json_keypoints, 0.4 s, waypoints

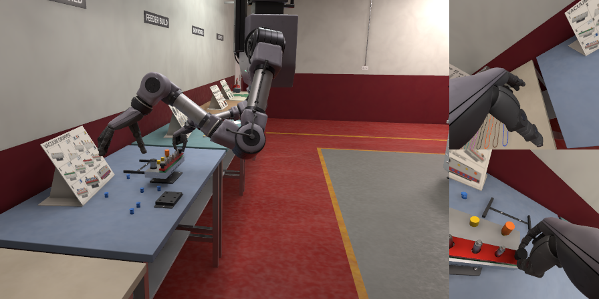R 356 -503 119, 0 1 -100, 81 -59 0, 9, tips 12 30 124, 22 62 125, 5 45 62, -12 43 56, -28 40 51. L 498 376 336, 0 0 -100, -100 0 0, 96, tips 15 12 123, 26 -105 124, 5 -106 125, -16 -106 122, -40 -102 103. Base. Camera 293 1498 615, -9 -97 -24, -100 9 1
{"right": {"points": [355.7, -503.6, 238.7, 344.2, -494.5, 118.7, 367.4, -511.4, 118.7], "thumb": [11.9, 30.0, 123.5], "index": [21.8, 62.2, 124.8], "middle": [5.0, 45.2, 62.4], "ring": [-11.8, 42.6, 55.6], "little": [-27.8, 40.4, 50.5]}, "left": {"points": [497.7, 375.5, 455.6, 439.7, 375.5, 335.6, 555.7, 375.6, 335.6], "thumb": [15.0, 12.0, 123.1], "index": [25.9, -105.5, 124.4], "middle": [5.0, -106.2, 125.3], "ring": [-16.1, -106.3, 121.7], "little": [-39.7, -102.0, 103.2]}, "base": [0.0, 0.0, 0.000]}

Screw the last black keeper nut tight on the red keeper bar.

{"right": {"points": [355.6, -503.5, 239.5, 350.3, -494.6, 119.5, 360.9, -511.6, 119.4], "thumb": [22.0, 62.9, 108.5], "index": [18.9, 29.8, 107.8], "ring": [-11.6, 42.6, 55.5], "little": [-27.4, 39.7, 51.2]}, "left": {"points": [497.8, 375.2, 455.5, 439.7, 375.2, 335.5, 555.7, 375.2, 335.5], "index": [25.9, -105.4, 124.4]}, "base": [0.0, 0.1, 0.000]}
